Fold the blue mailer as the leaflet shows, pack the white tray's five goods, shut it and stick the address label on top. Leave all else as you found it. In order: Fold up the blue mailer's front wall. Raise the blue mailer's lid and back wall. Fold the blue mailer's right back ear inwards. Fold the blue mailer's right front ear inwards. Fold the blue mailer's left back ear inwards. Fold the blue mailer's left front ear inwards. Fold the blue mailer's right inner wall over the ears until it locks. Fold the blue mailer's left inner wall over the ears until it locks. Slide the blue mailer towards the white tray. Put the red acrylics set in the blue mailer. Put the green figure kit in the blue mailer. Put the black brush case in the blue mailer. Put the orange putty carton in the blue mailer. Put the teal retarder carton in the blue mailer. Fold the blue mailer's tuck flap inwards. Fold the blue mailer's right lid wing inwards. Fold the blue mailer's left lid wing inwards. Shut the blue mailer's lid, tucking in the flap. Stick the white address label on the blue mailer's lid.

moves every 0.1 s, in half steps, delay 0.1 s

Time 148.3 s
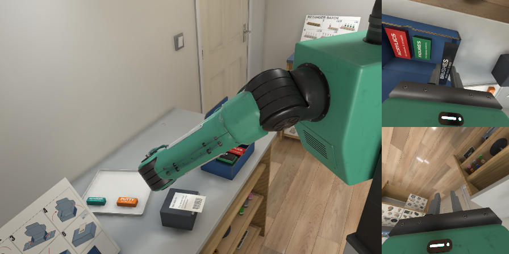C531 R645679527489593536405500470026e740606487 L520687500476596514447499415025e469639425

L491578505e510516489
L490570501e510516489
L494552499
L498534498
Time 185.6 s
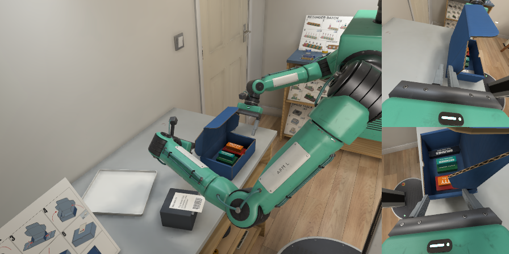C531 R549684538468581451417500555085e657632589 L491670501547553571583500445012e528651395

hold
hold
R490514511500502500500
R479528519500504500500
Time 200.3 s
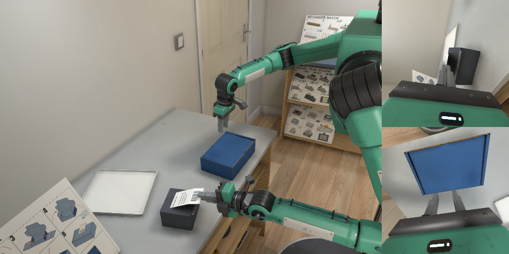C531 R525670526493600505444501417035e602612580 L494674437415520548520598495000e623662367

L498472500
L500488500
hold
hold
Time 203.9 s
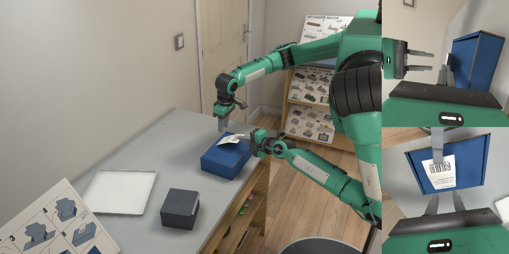C531 R525670526493600505444500417035e602612580 L541676517435520573517598488000e625668398

R501510496 L501504496
R503530496500498500500 L501514494
R505542497 L503520494
R505542497 L503520494
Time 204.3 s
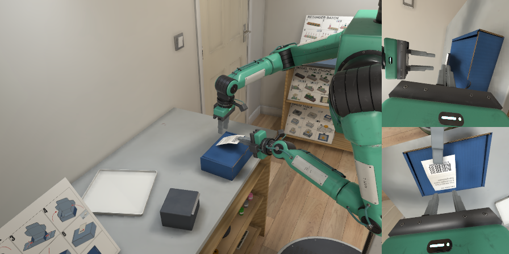C531 R525674526493600505444501417035e603614579 L541678516435520573517598488000e624668397

R505540497 L505518495
R502540498 L505518495
R503538496 L505520495
R502536498e501512494 L505520497
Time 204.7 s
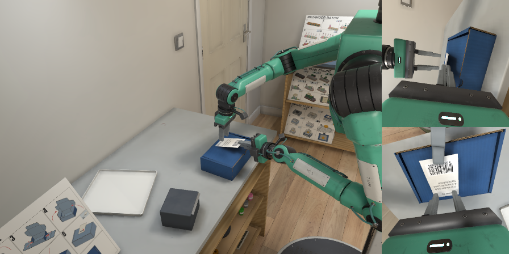C531 R526684526493600505444500417035e604619577 L541682516435520573517598488000e628667398

R500530498e501508496 L505512497500500498500
R500524498
R502514498
R502514498 L502500498500500500514
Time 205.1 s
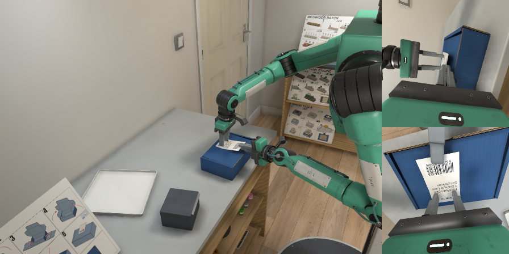C531 R526688526493600505444500417035e604620577 L542685515435520573518598488000e628667398

R502514498500500500500 L502498498
L503498496498498500505
L514496488e508496489
L532498476500500500505e520490473
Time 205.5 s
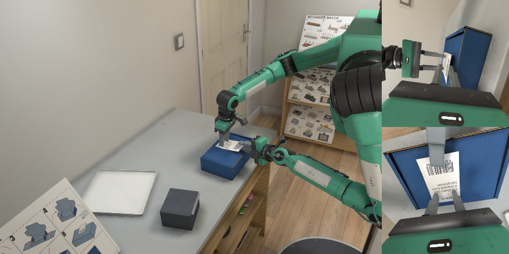C531 R526688526493600505444500417035e604620577 L542684515434520573517598488017e629666398

L541494466e533484466
L543494458500500500515e542478464
R505502497 L531488442e526480443
R505488497 L520488416496500497516e508482414
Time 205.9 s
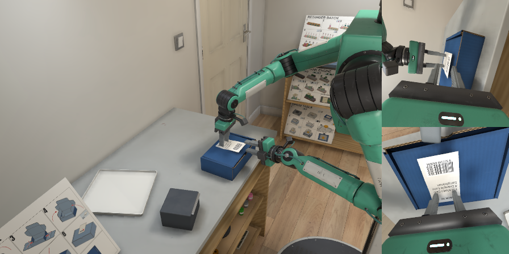C531 R526688526493600505444500417035e604620577 L550682506434520573517598489036e637662389

R518482486 L505470410e493482406
R536484473 L501468409e491478408
R542498472 L501476436
R533510479 L502490472
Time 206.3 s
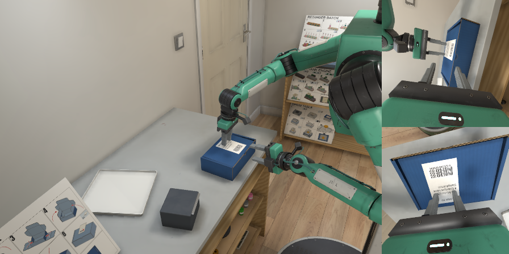C531 R531686522493600505444500417035e606620578 L550677490435520573517598488050e635658370

R518516488
R507520497 L500500502
R502516498
hold
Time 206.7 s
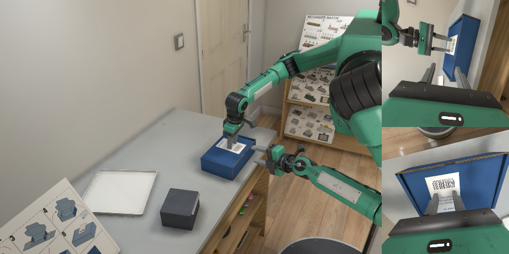C531 R534688520493600505444500417035e607622578 L550676488435520573517598488050e636658370

R502500498
R507486497
R518480486
R536484473
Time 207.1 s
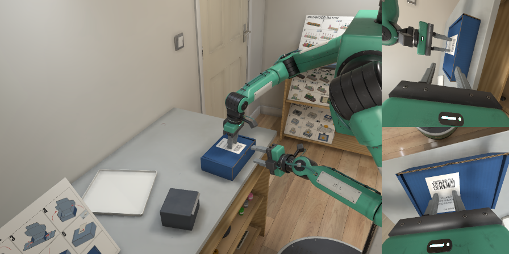C531 R535687520493600505444500417035e608622579 L550676489435520573517598488050e636658370

R541498472e510504503
R531510480
R518518488
R509522495
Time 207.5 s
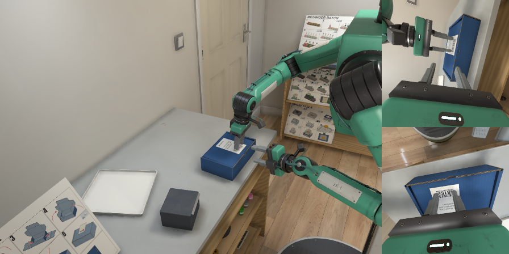C531 R542688515493600505444500417035e610623579 L551676488435520573517598488050e636658370

R502514498
hold
hold
hold
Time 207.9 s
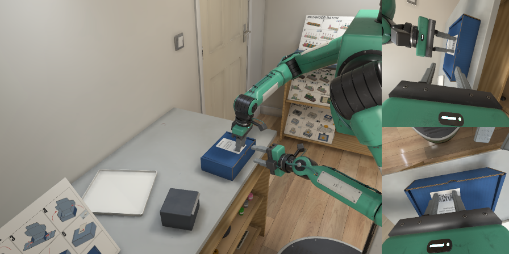C531 R542689515493600505444500417035e610624578 L550676488435520573517598488050e636658370

hold
hold
L498500498
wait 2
R502478500 L488488474500500500515
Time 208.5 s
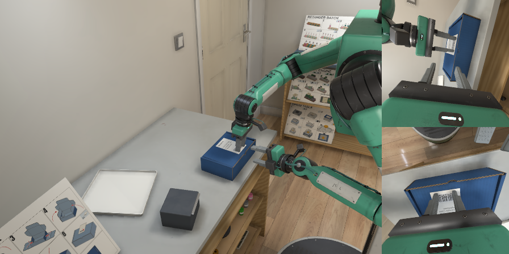C531 R542689515493600505444500417035e610624578 L550676488435520573517598488050e636658370

R507448507500500500514 L473478448500500500530
R525434526 L467474435
R548440545500500500517e545462551 L470476439e459488437
R564450562e564460558 L483486465e471492461
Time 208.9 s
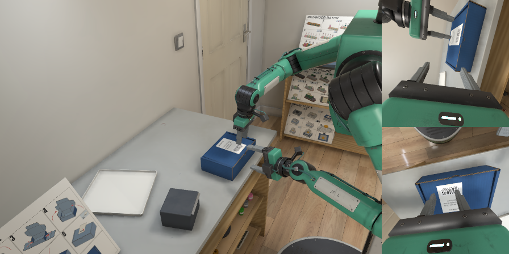C531 R547677520493600505444500417065e615618585 L544672476435521573518598488080e627656357

R567458570500500500515 L495494489e489498490
R568460573 Le500502502
R563462566
R539476538
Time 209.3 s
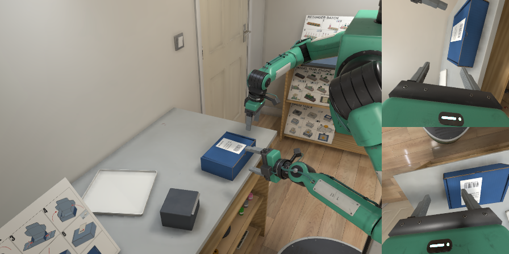C531 R561669535492600505444500417080e632610596 L543671475435520573517598488080e626656355

R514490512
R500498498
hold
hold
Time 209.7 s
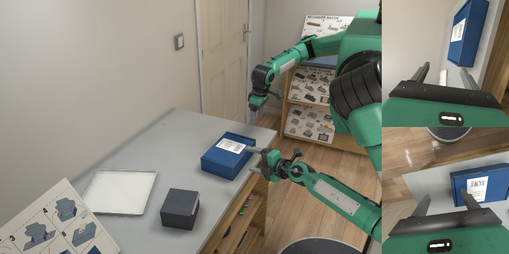C531 R563668537493600505444500417080e635609597 L543671475435520573517598488080e626656355

hold
hold
L502500498
L502500498
hold
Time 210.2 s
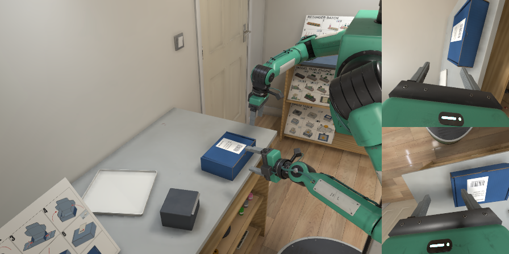C531 R563668537493600505444500417080e634609597 L543671475435520573517598488080e626655355

hold
hold
hold
hold
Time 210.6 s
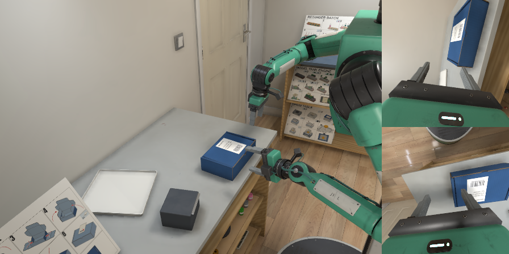C531 R563668537493600505444500417080e634609597 L543671475435520573517598488080e626655355

hold
hold
hold
hold
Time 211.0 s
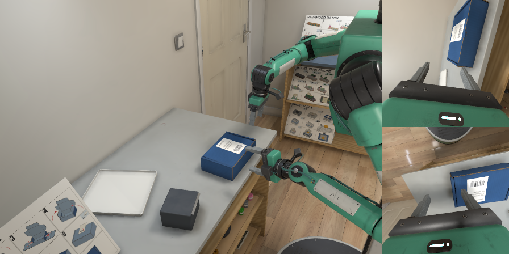C531 R563668537493600505444500417080e634609597 L543671475435520573517598488080e626655355

done
